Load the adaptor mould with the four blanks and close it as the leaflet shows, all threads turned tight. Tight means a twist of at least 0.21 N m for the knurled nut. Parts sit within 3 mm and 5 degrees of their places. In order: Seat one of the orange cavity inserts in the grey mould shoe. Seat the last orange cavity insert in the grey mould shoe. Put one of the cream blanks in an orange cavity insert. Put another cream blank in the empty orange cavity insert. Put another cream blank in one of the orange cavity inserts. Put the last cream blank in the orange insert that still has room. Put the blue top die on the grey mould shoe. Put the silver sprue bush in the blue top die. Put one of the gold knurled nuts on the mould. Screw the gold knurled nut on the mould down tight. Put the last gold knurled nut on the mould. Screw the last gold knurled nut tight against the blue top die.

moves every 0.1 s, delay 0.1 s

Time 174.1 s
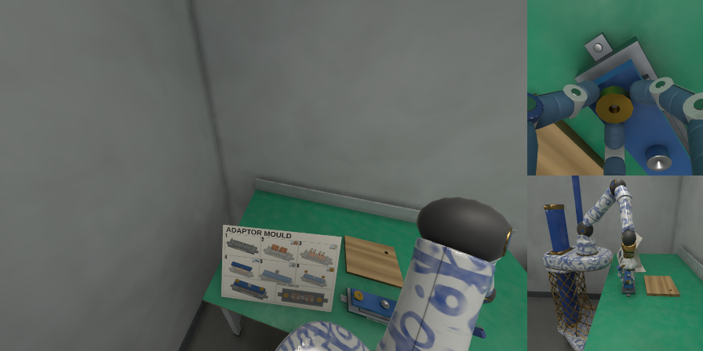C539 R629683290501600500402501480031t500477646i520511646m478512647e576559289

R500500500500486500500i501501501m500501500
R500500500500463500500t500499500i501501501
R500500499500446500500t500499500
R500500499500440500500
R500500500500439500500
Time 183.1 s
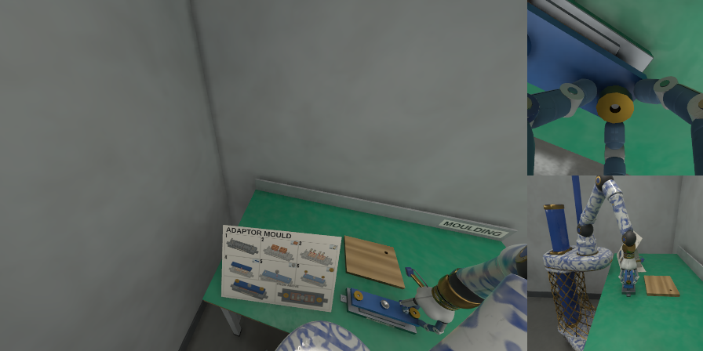C539 R629684290500600500599500486035t500475646i522513646m478512647e590553268

R500500500500439500500
R500500500500440500500
R500500500500440500500
R500499500500440500500
R500500500500439500500
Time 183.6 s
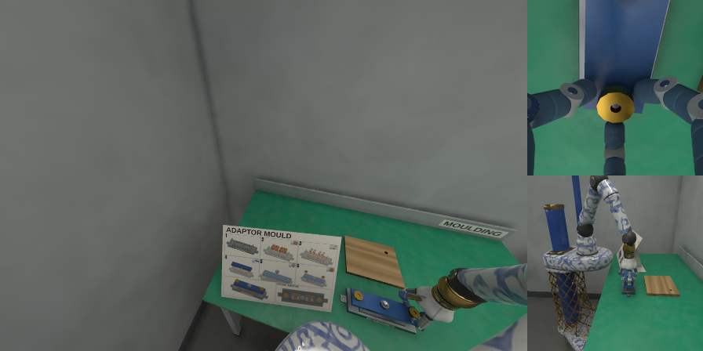C539 R629684290500600500556500583035t500475646i522513646m478512647e596553260

R500500500500439500500
R501500500500439500500
R500500500500440500500
R500500500500440500500e514507479
R500500500500440500500
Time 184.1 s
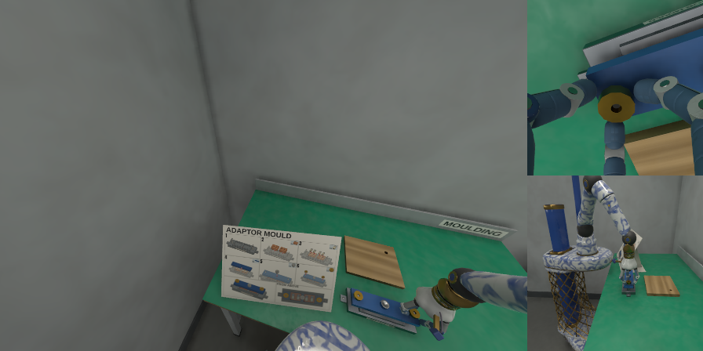C539 R629684290500600500451500587035t500475646i522513646m478512647e601555252

R501499499500439500500
R500500499500439500500
R500500500500439500500
R500500500500440500500
R499500500500439500500m501500499
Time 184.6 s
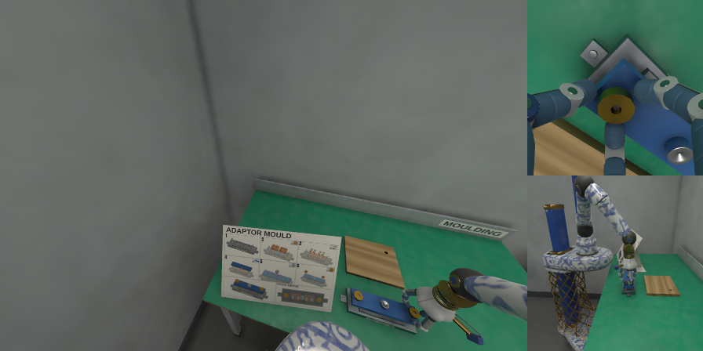C539 R629684290500600500400500495035t500475646i522513646m478512647e608560242

R500500500500440500500t500504500i496498500m505498500
R500500500500440500500
R500500500500454500500t500504500i496498500m504498500
R500500500500478500500t500504500i496497500m500500499
Rt500504500
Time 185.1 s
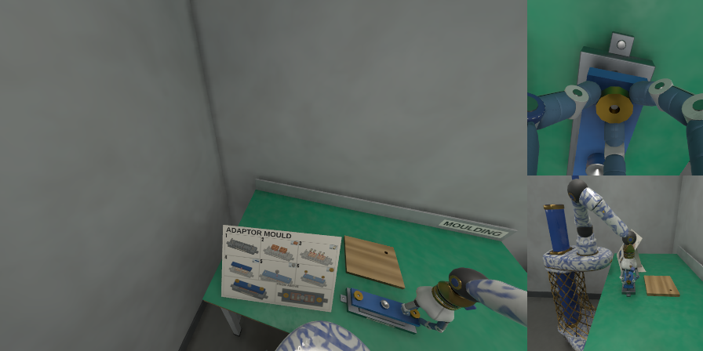C539 R629684290500600500446500416028t500479646i518511646m480511647e613565233

Rt500499500i496497500
Rt500503499i496497498m507496498
R500500500501516500500t500509496i490494494m514492494
R500500500501540500500t500511496i489493494m515492494e494493508
R500500500500556500500i489494494m513492494
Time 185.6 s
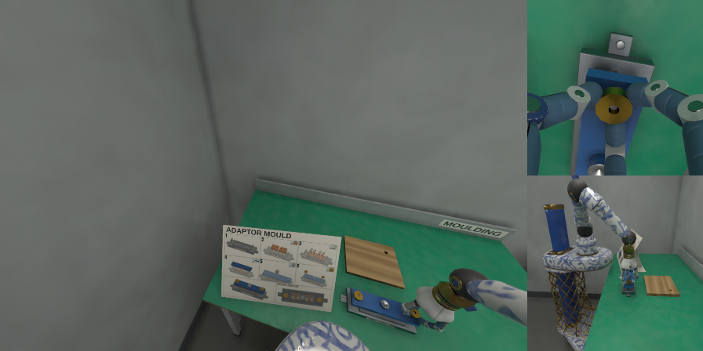C539 R629684290500600500434501424024t500480646i516509646m482511646e613565234

R500499500500560501500t500511495i487493493m514490493
R500499500500561501500t500512494i485492492m515489492
R500500500500561500500t500513494i483491491m516487491
R500500500499561500500t500513494
R500499500499561500500
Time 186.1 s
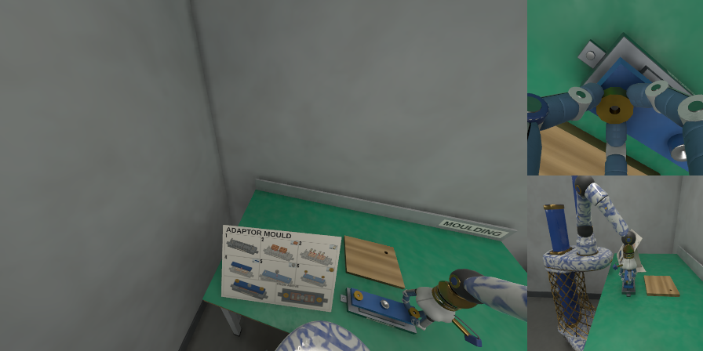C539 R629684290500600501403500523023t500481646i516510646m482511646e608559242

R501499500500561500500i484490491
R501500500500561500500
R501500500500561501500
R501499500500562501500
R501500500500561500500
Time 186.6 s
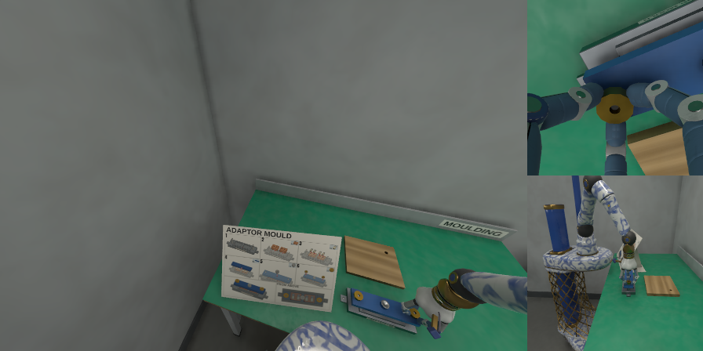C539 R629684290500600501478499597023t500481646i516510646m482511646e601555252

R501500499499561500500e490497515
R501500499499560500500
R501500499500561500500
R500500499500561500500i482491490m514487492
R500500499500561501500
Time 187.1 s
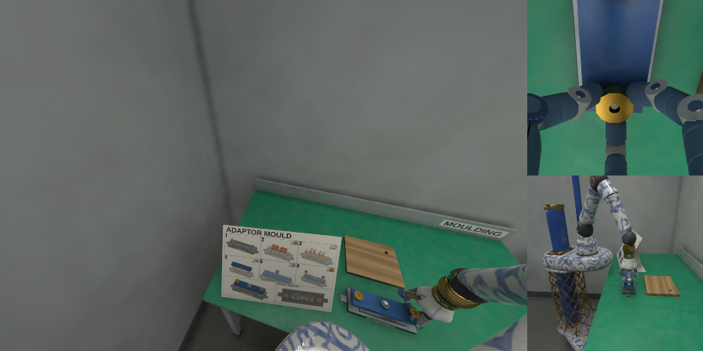C539 R629684290501600500577499563023t500480646i517509646m483511646e596553260

R500500499500560501500
R500500498500561500500
R500500498499561500500
R499500499499561501500
R499500499500561501500
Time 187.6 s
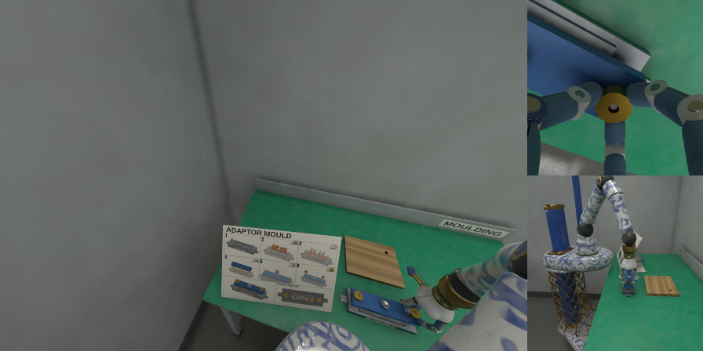C539 R629684290500600500591500459023t500480646i516509646m482510646e590553268

R499500499500560500500
R499500499499560500500e490502514
R499500499499561500500t500514493i483492490m514487491
R499500499500562500500
R500500500500561500500i481495490m512485491
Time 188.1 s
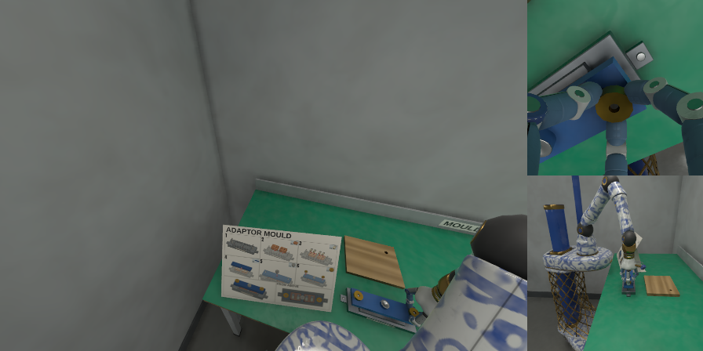C539 R629684290500600500505500400023t500480646i518506646m484509646e585554277

R500500499500551500500i478498490m511487493
R499500499500535500500i479503491m510483492
R500500500500498500500i479505492m509481492
Ri478507492m508479492
hold
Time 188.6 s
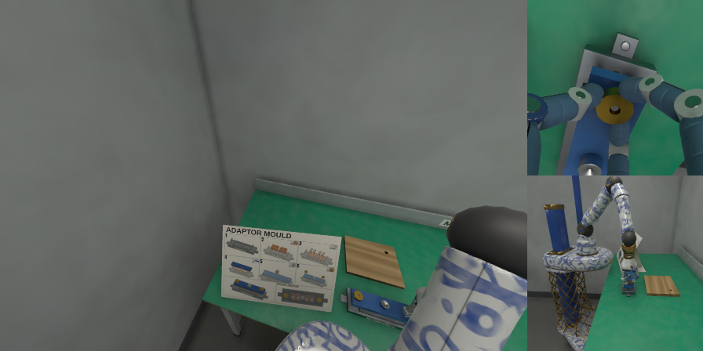C539 R629684290500600501456501410022t500481645i517503645m484512646e581556282

hold
Ri479506492m511480491
R498500500500501500500t501513494i478506491m512479490
R498500500500506500500t501514494
R497500500500513500500t501514494
R497500500499512500500m512478489
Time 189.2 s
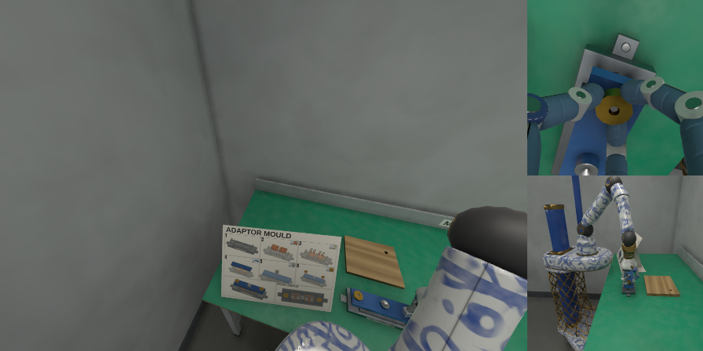C539 R629684290500600501453501412022t500482646i517504645m483512646e581556282

R497500500t501514493i477505491
R497500500500502500500
hold
R500500500500500500500
hold
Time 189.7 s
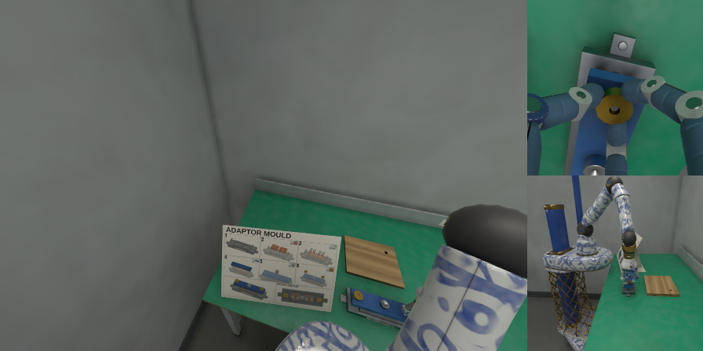C539 R629684290500600500446500416022t500481646i517504645m483511646e580556283

hold
hold
hold
R500500500500500500500
hold
hold
